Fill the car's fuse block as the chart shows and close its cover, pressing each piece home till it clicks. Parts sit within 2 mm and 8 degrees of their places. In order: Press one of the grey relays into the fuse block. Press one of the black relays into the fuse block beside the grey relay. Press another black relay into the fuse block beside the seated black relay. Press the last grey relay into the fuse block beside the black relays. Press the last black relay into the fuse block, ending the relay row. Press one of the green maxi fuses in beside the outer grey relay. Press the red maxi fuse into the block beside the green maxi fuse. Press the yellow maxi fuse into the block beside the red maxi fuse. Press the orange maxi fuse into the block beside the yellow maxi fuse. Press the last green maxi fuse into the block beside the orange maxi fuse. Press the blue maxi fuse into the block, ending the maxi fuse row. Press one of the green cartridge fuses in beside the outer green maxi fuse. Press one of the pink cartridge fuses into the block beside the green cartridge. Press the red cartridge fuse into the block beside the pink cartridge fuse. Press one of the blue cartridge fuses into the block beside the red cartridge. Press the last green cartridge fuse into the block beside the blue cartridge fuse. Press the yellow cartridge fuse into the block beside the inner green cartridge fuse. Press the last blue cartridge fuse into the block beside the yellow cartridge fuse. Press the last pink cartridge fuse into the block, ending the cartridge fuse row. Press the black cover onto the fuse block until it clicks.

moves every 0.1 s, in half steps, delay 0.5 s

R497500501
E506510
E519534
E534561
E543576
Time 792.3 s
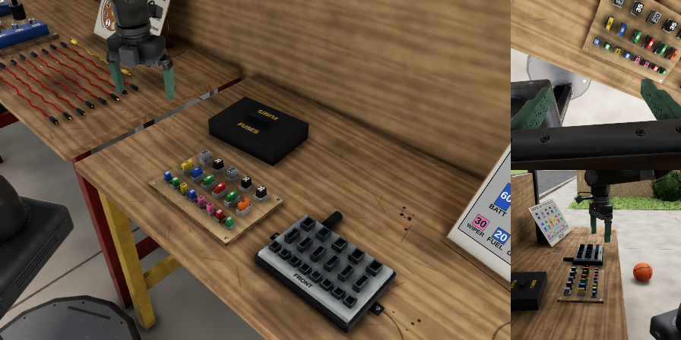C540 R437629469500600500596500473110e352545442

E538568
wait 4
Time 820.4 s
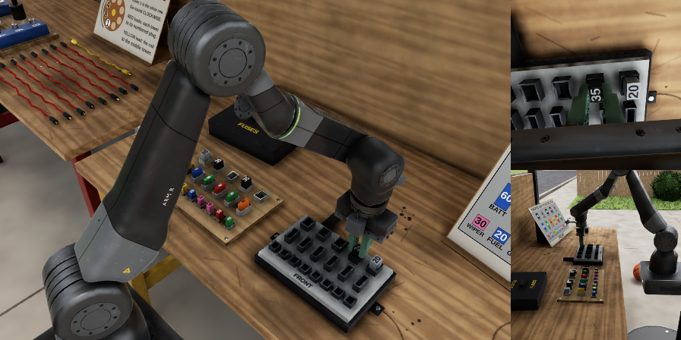C540 R551686405500600500572500430015e485564387

R497470501
R483460515
R457470541
R434482566
R423492576
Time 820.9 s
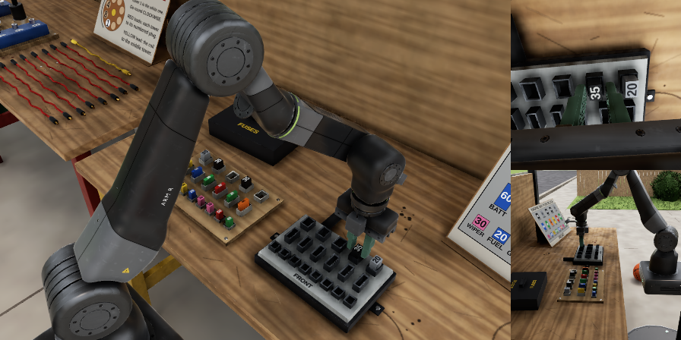C540 R551685405500600500572500430024e485564387

R419496578
R421498579
R420498581
R419498578
R421498579
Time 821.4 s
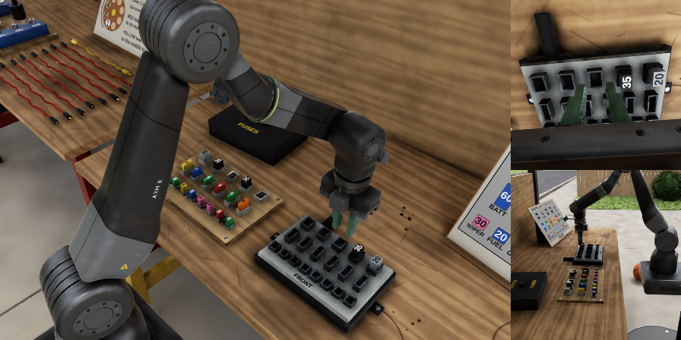C540 R541678415500600500572500430024e477560388

R421500579
R421500579
R421500579
R422504577
R422512577
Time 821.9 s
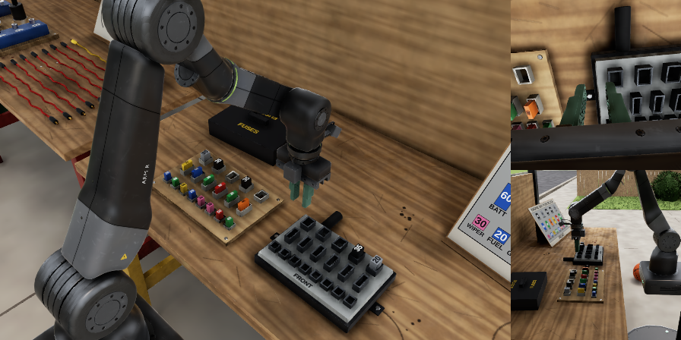C540 R521678436500600500572499430024e465557396

R434524564
R455538544
R477536523
R492518509
hold
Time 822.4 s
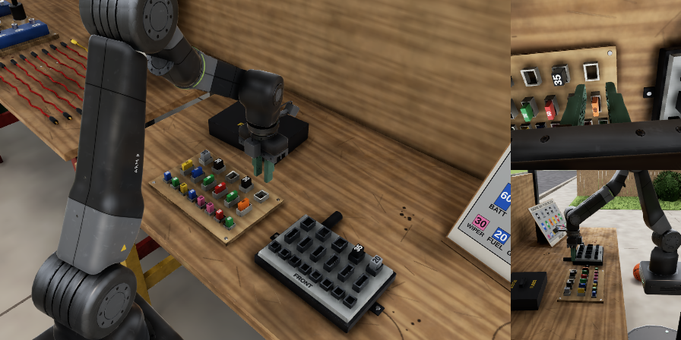C540 R500679458500600499572499430024e456558404

hold
R499498497
hold
hold
R501498496
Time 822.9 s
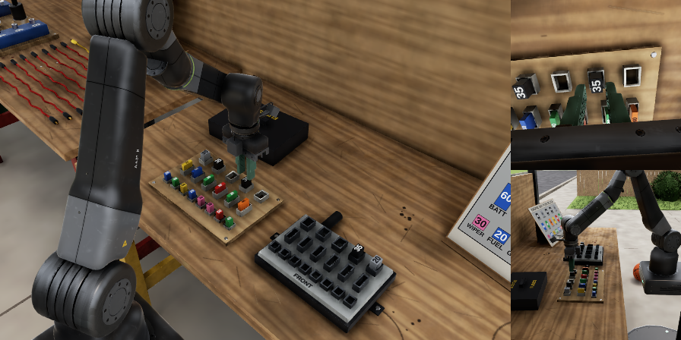C540 R491686466500600500572500430024e453562413

hold
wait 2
R499514497
R499528497
R499530497
R499520497
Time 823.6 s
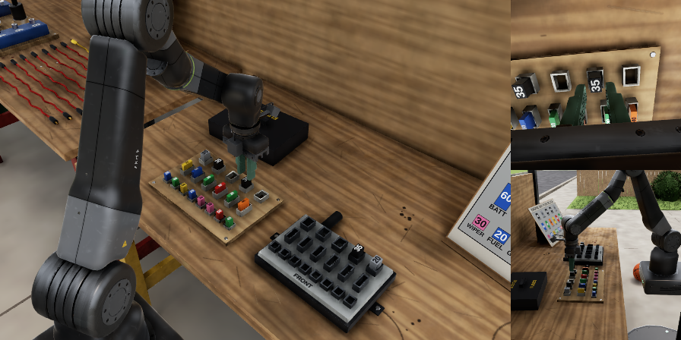C540 R492685466500600500572500430024e453562412

R499510497
hold
hold
R498498499500500500476
hold
hold
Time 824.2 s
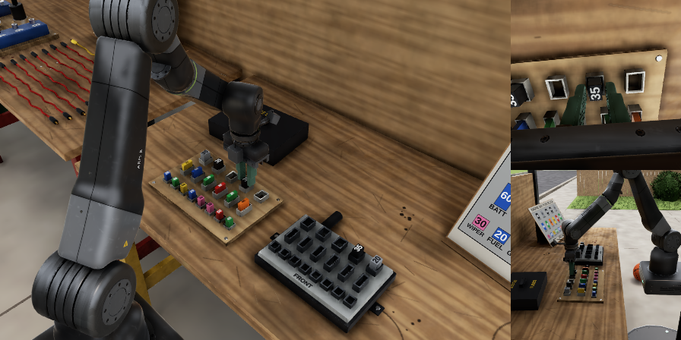C540 R492691466500600500572500430024e454564416

hold
R499496497
R499478497
R503456495
R520438478
R540436457
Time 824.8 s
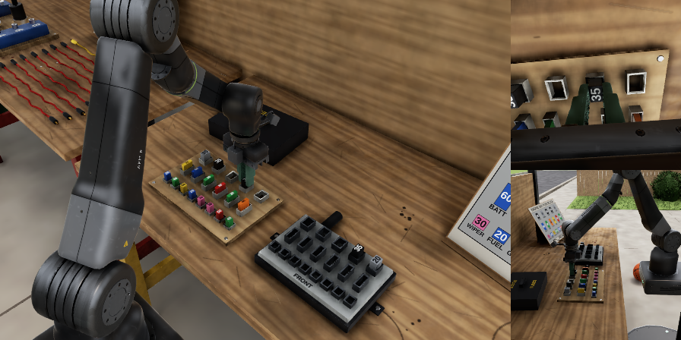C540 R491691466500600500572500430015e454564416

R559454436
R571476423
R577490417
R578496415
R578498415
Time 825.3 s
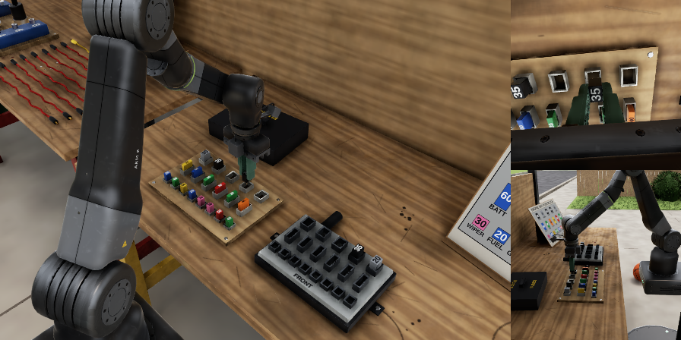C540 R493684464500600500572500430015e453561411

R578498415
R578498415
R579500418
R579502418
R576504419
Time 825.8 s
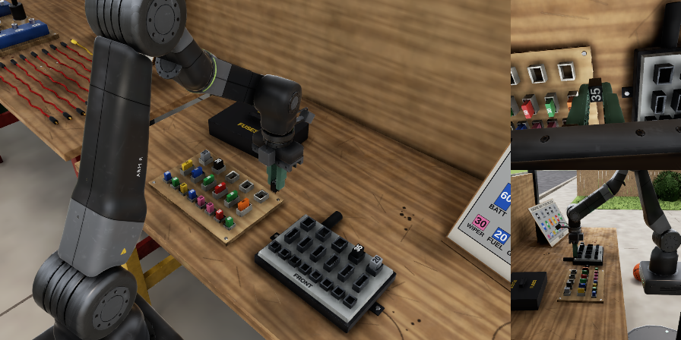C540 R512677445499600500572501430015e460557399

R562510431
R544516450
R523512474
hold
R498498499
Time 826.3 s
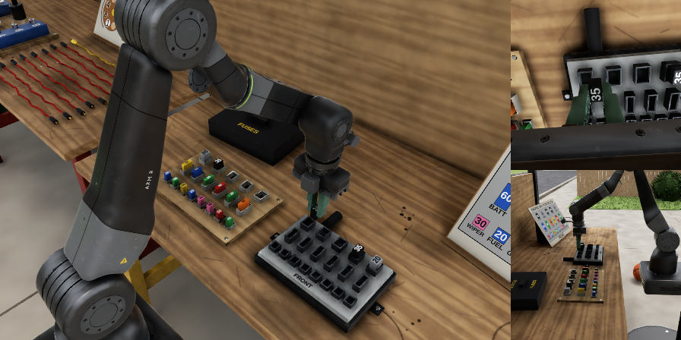C540 R533677423499600500572501430015e471558391

hold
hold
hold
R497498501
R496498502
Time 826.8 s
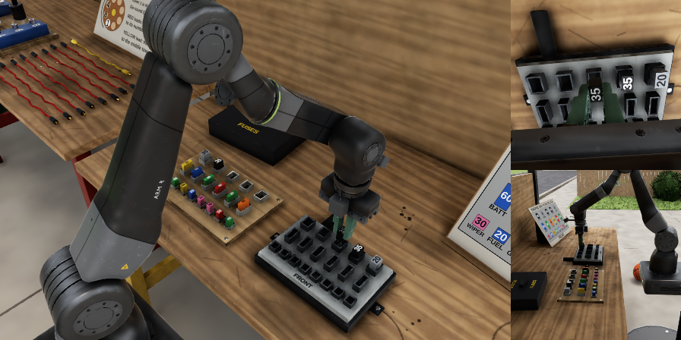C540 R543680412500600500572500430015e478560389

hold
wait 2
R498508499
R498518499
R498524499
R498524499
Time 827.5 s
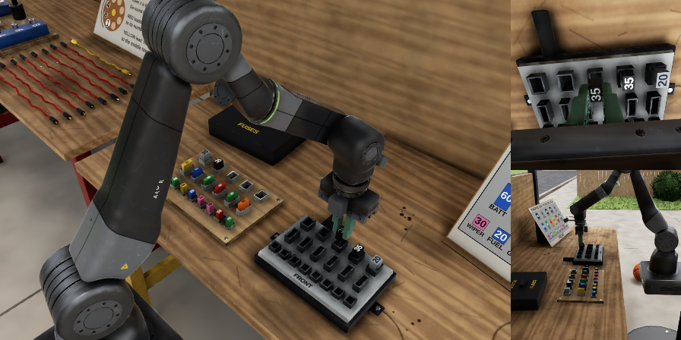C540 R543680413500600500572500430015e478560389

R498524499501500498500
R498524499
R498524499
hold
R498506499
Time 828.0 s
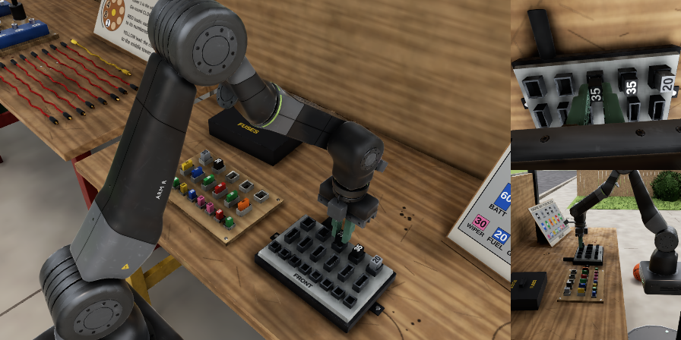C540 R543684413499600500572500430015e479561390

R498498499
R498496499
hold
hold
R498496499500500500510
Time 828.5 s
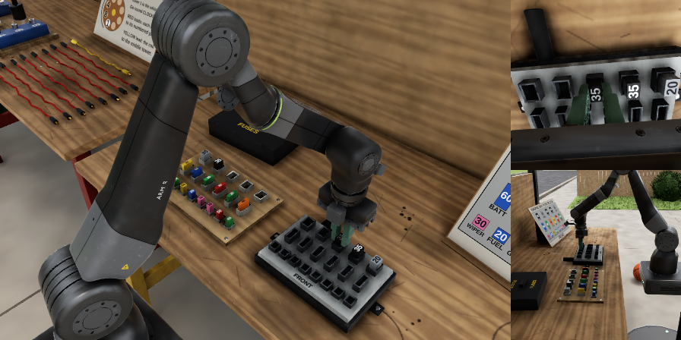C540 R543686413500600500572500430015e481562391

R498496499500500500509
hold
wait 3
R498488499
R498468499
R484460513
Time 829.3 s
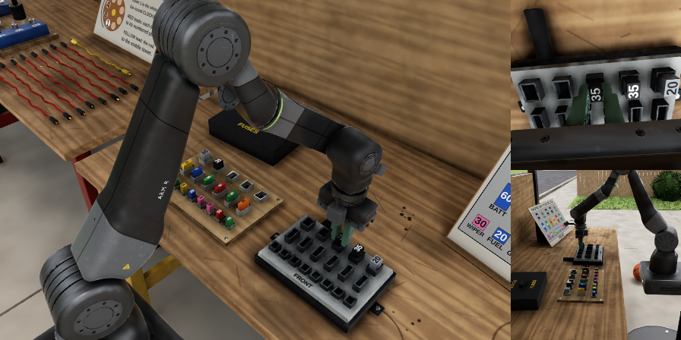C540 R543686413500600500572500430018e480562390

R458468539
R438480562
R428490572
R425496572
R423498573
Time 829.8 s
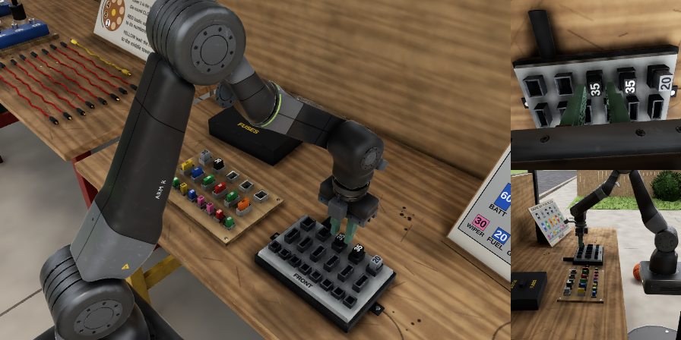C540 R543681413500600500572500430024e479561389

R424498574
R424500574
R424500574
R424498574
R424498574
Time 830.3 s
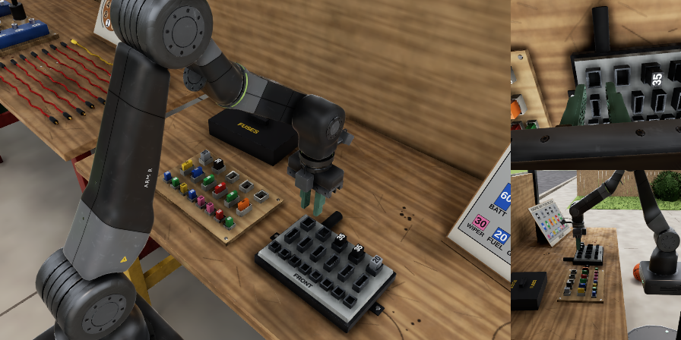C540 R526678430500600500572500430024e468557393

R424500574
R424500574
R425498572
R425498572
R424498574
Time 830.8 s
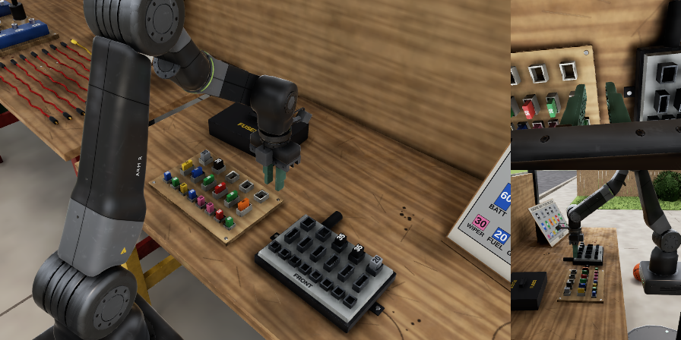C540 R506678450500600500572500430024e458557400

R424500574
R425500572
R427506571
R427514571
R439524560
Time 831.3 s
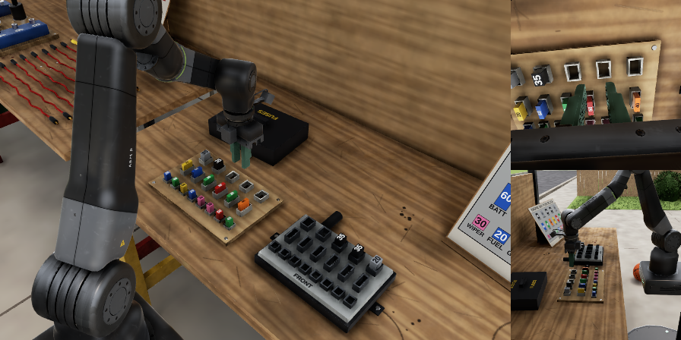C540 R486678470500600500572499430024e449559409

R460536540
R480532518
R493516503
hold
R499498497
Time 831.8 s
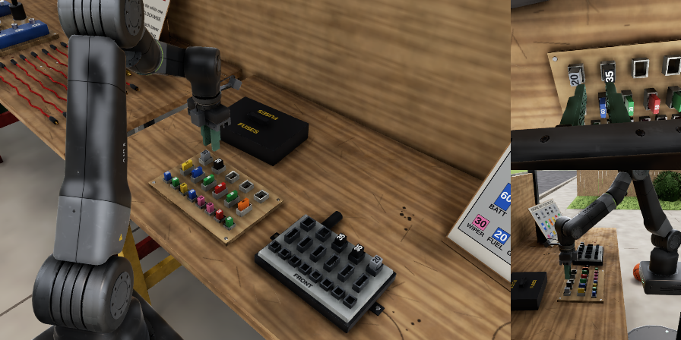C540 R467680490500600500572499430024e441565420

hold
hold
hold
R503498495
hold
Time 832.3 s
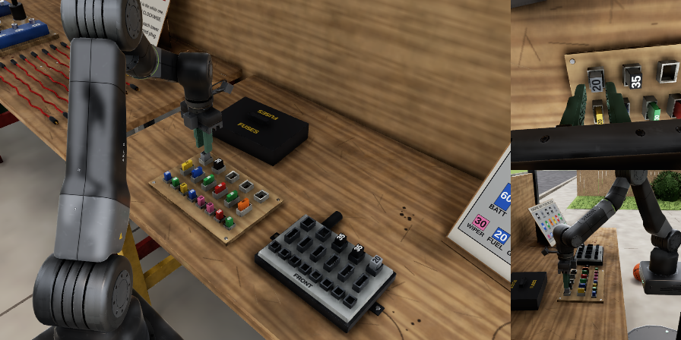C540 R463686494500600500572500430024e439569426

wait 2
R499512497
R499526497
R499530497
R499520497
R499508497
hold
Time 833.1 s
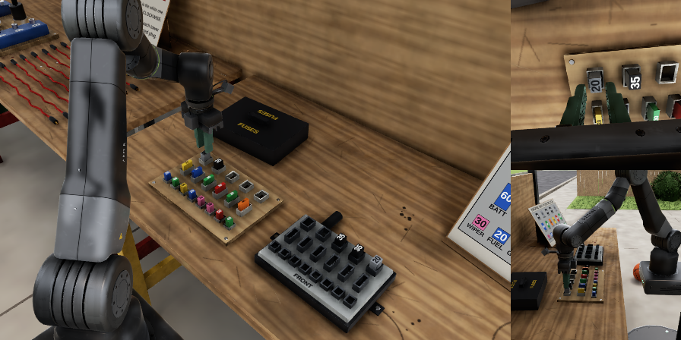C540 R463686494500600500572500430024e439569425

hold
R501498498500500500476
hold
hold
hold
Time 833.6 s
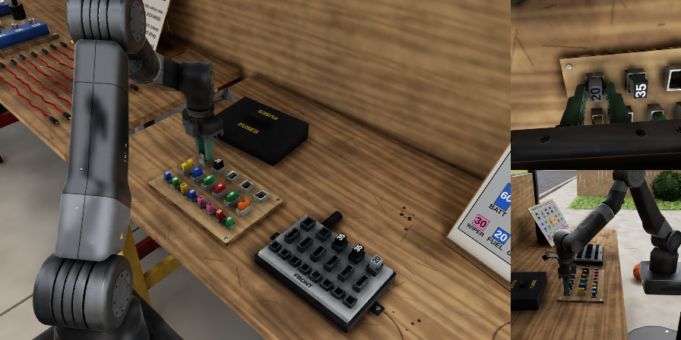C540 R463691494500600500572500430024e439571428

hold
hold
R499488497
R499466497
R509446487
R526436469
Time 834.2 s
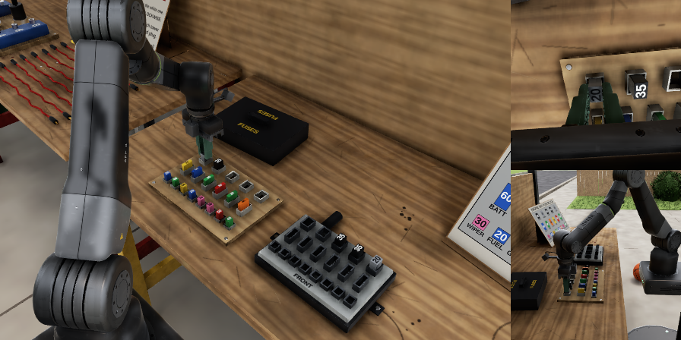C540 R463691494500600500572500430015e439571428

R547444450
R563464434
R571484425
R574492422
R574496422
R574498422
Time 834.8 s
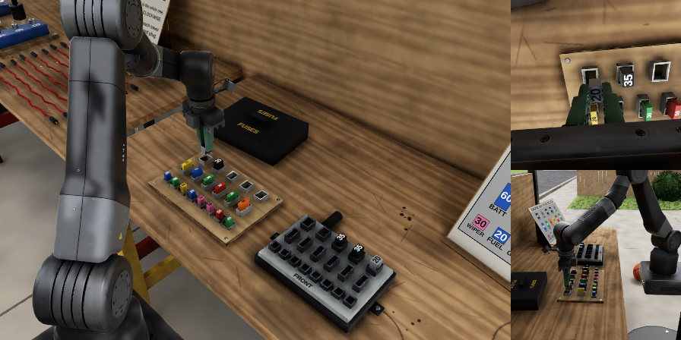C540 R465682491500600500572500430015e440566422

R574498422
R575498420
R576498422
R575498423
R574500422
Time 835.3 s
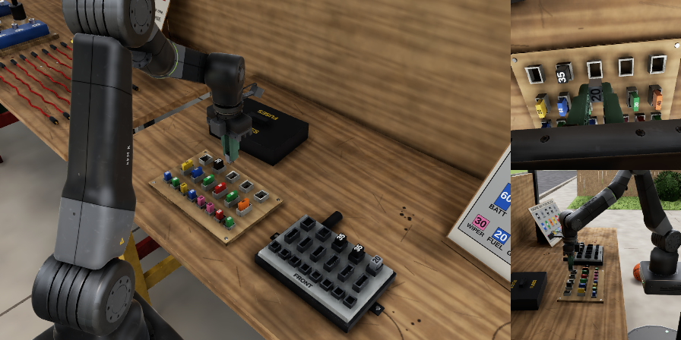C540 R484677472500600500572500430015e447560411

R574498422
R574498422
R574498422
R574500422
R572502424
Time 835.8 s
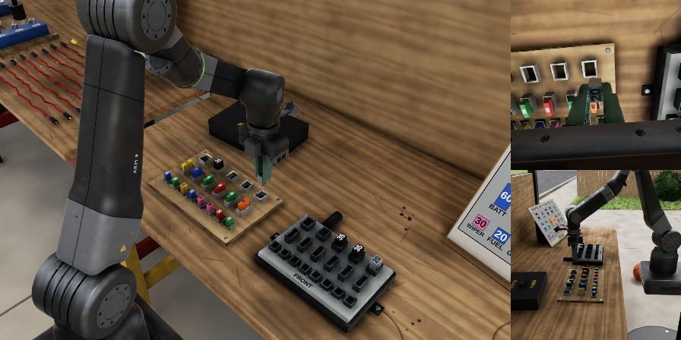C540 R504677452499600500572501430015e456557402

R564508432
R549514447
R531514466
R513506485
hold
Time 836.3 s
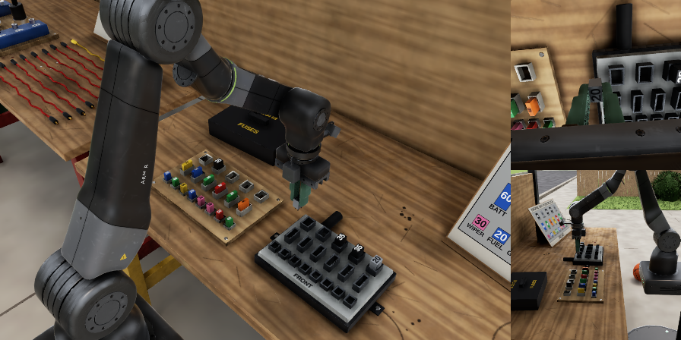C540 R524677432499600500572501430015e466557394

hold
hold
hold
R497500501
R496500502
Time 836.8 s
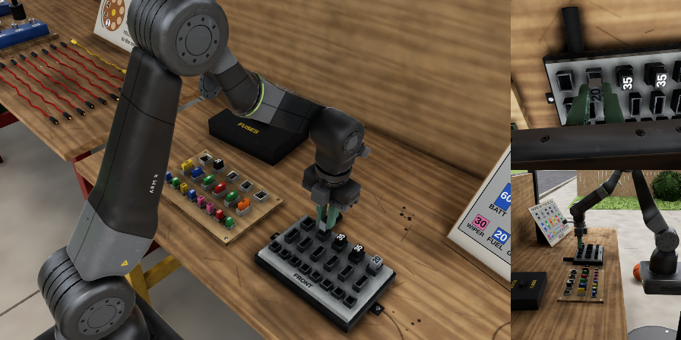C540 R535680420500600500572500430015e473559391

hold
hold
hold
R498508499
R498518499
R498524499
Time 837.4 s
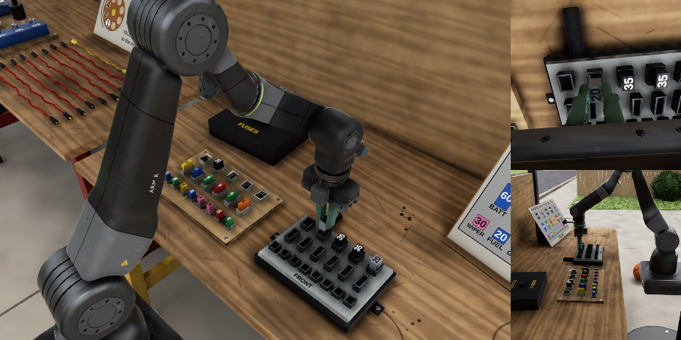C540 R535680420500600500572500430015e473559391

R497524498
R498524499
R498522499
R498522499
R498516499
R498506499
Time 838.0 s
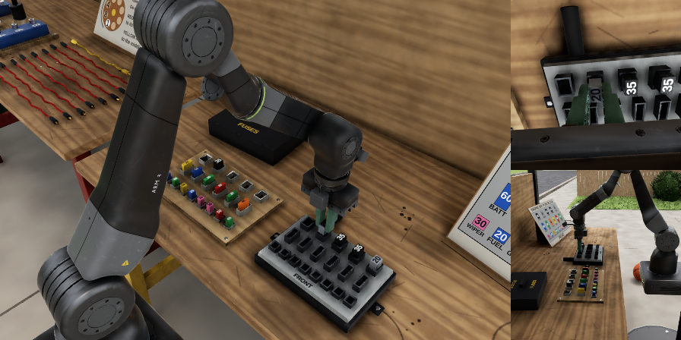C540 R535684420500600500572500430015e475560393

R498496499
R498494499
hold
hold
R498494499501500498510
R498494499501500498509
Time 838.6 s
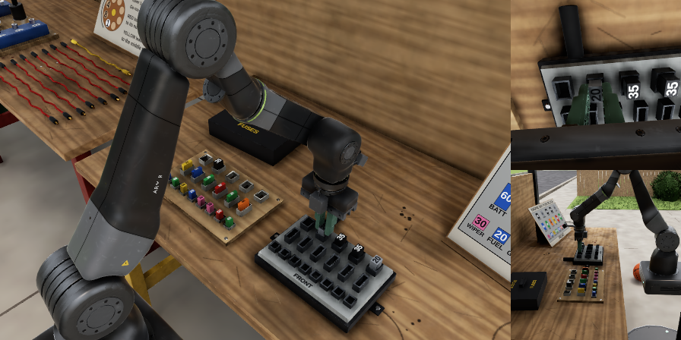C540 R535686420500600500572500430015e476561394

hold
hold
hold
hold
R498490499
R498470499
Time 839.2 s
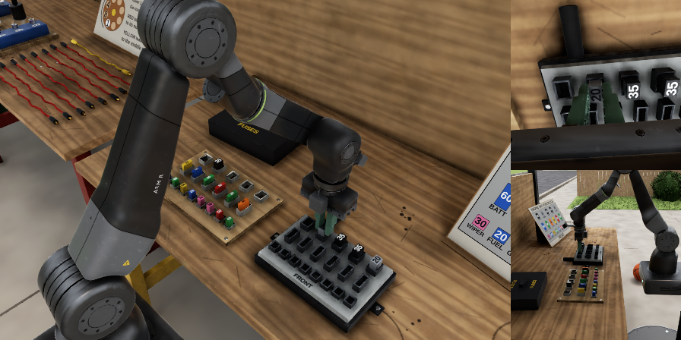C540 R535686420500600500572500430015e476561393

R484460513
R459468538
R439482560
R429490570
R425496572
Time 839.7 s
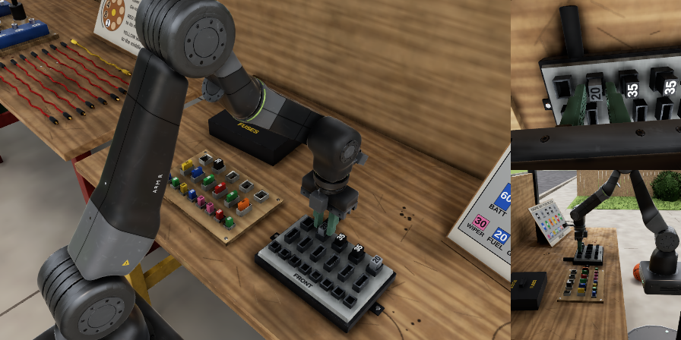C540 R535684420500600500572500430024e475560393

R425498572
R425498572
R425498572
R427500574
R427500574
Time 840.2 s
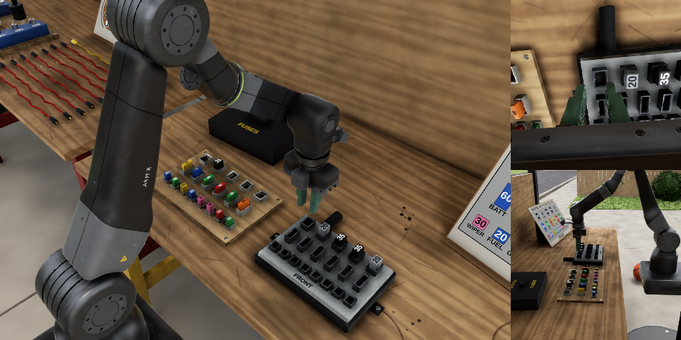C540 R524678431501600500572500430024e466557394

R425500572
R427498571
R427498571
R427500571
R428506572
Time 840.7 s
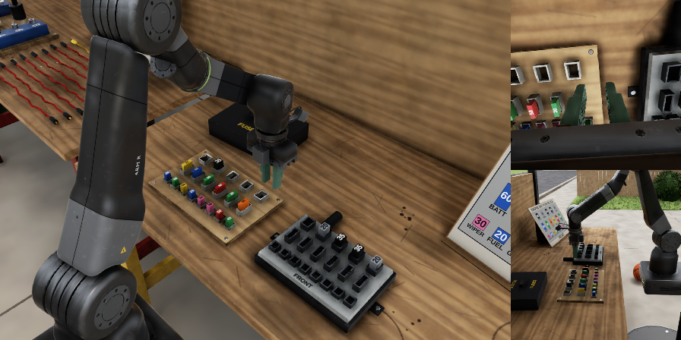C540 R505678451501600500572499430024e456557402

R428514572
R440526558
R459538538
R480532518
R494516505
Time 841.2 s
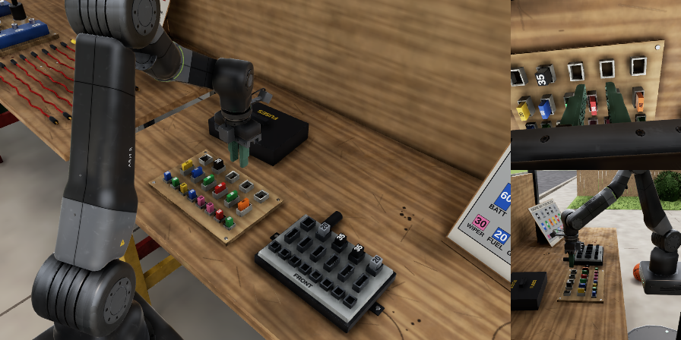C540 R485678471501600500572499430024e448560410

hold
hold
hold
R499498497
hold
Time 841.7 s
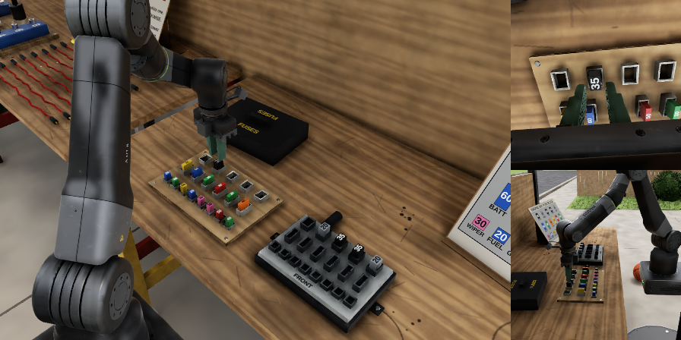C540 R472685484501600500572499430024e443565421

R501496496
R502496494
hold
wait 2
R501514498
R501528498
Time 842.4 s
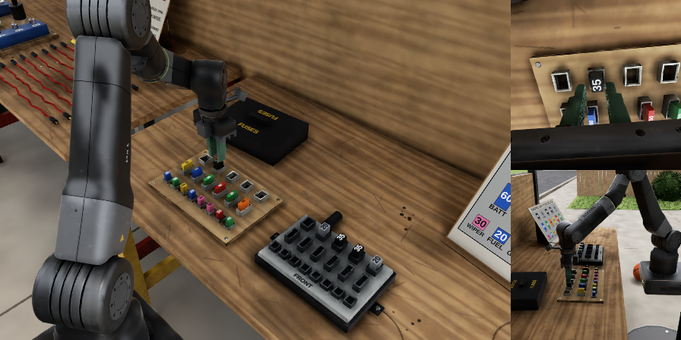C540 R472686485501600500572500430024e443566421

R500530500
R499520497
R499510497
hold
hold
R499498497499500502476
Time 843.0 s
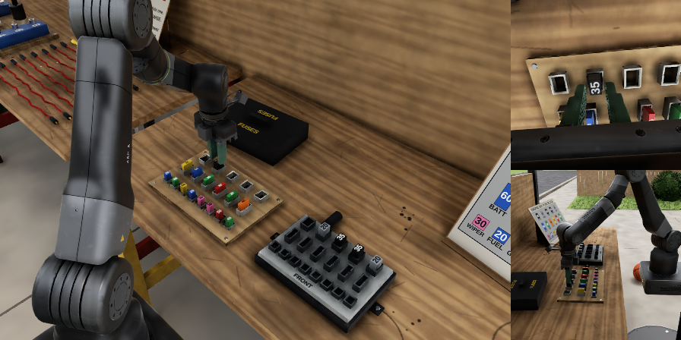C540 R472689484501600500572500430024e443567422

hold
hold
hold
hold
hold
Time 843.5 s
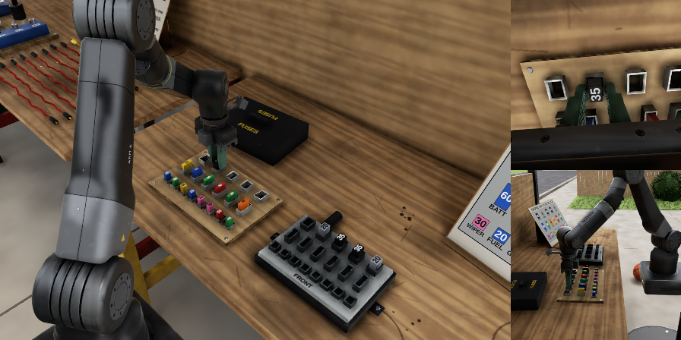C540 R472692484501600500572500430024e444568424

R501494498
R501476498
R503456495
R516440480
R533438462
R553454442
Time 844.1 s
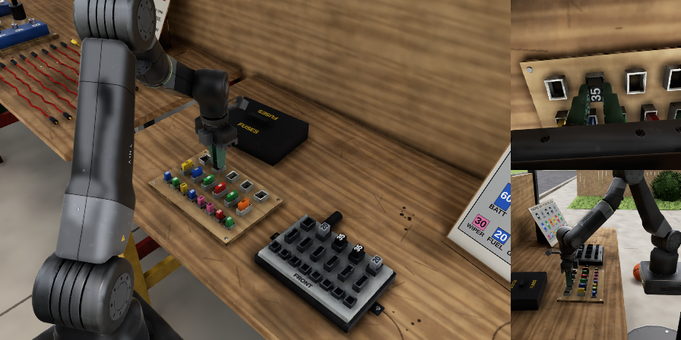C540 R472692484500600500572500430015e444568424

R566474429
R572488424
R574496422
R572498421
R572498424
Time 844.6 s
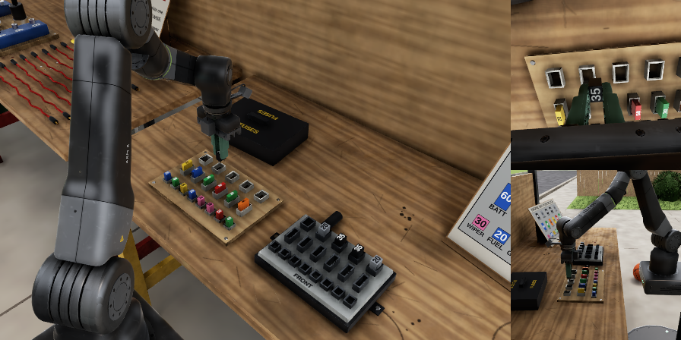C540 R476681481500600500572500430015e444563417

R572498424
R571500423
R571498423
R572498424
R572500424
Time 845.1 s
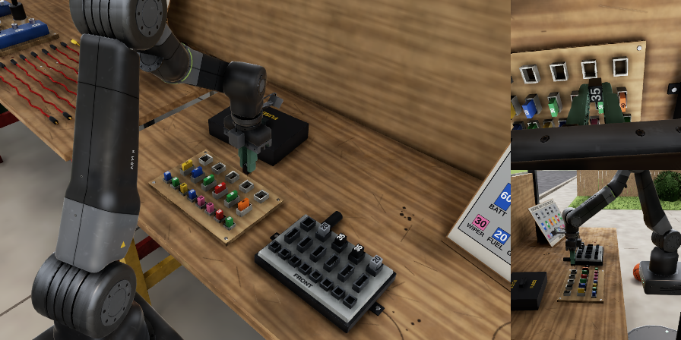C540 R495677461499600500572500430015e452558406

R569504426
R557512439
R541516455
R520512478
hold
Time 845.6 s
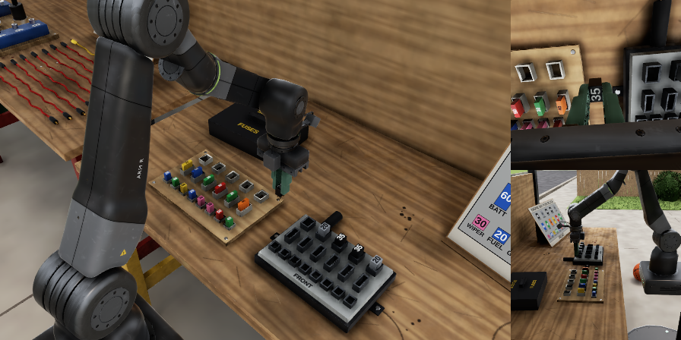C540 R514677441499600500572501430015e461557398

hold
R497498498501500498500
R498498499
R498498499
hold
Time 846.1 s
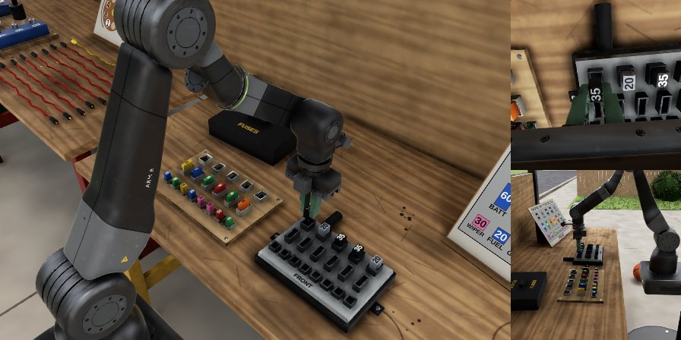C540 R527680428499600500572500430015e469558394

hold
hold
R497498501
hold
hold
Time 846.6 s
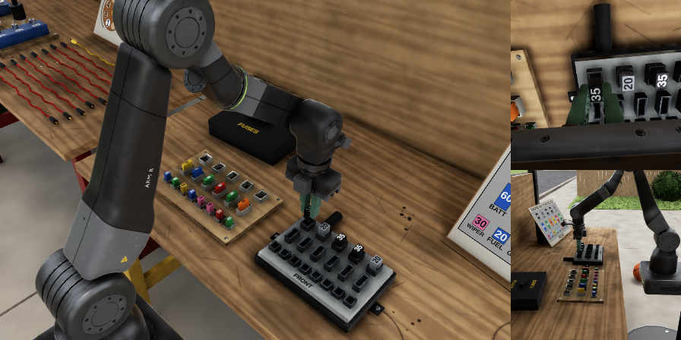C540 R527680428500600500572500430015e469558394

hold
R497508498
R497518498
R498524499
R498524499
R498524499
R498524499
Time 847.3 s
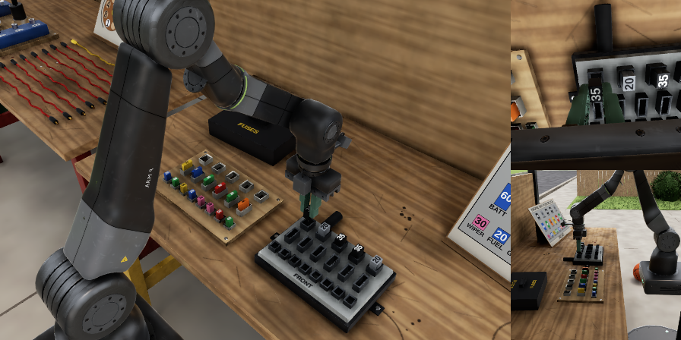C540 R527680428500600500572500430015e469558394

R498522499
R498516499
R498506499
R498498499
R498494499
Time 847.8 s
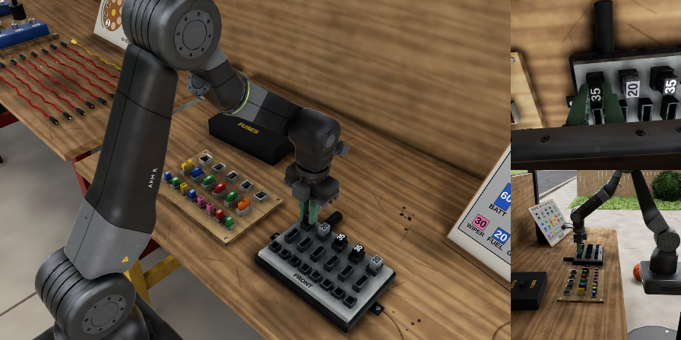C540 R527685428501600500572500430015e471560396

hold
hold
R498494499500500500510
R498494499500500500507
hold
hold
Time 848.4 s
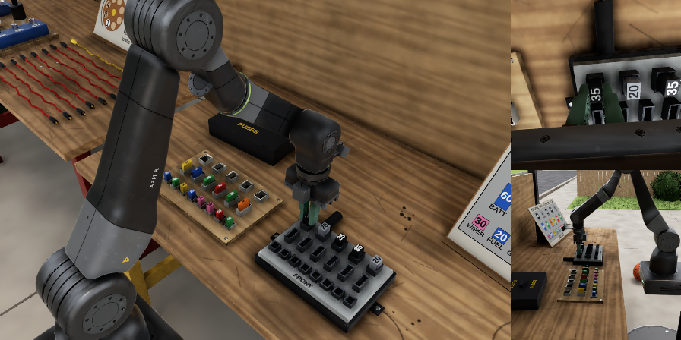C540 R527686428500600500572500430015e471560397

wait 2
R498490499
R498470499
R479460510
R446468528
R418482545
R403492552
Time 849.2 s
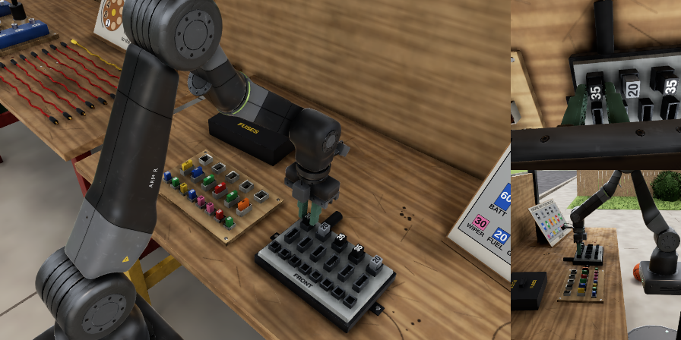C540 R527685428500600500572500430022e471560396

R399496554
R399498554
R399504554
R400512553
R415524546
